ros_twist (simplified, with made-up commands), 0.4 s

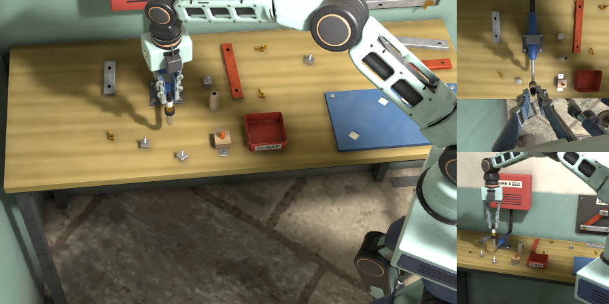R 686 -31 982, 0 0 -100, -71 -71 0, 18. Camera 192 936 2342, 19 -53 -83, -92 -39 4

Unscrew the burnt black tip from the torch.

twist: {linear: {x: 0.000, y: -0.001, z: -0.001}, angular: {x: -0.01, y: 0.00, z: -1.89}}
gripper: {position: 0.026}
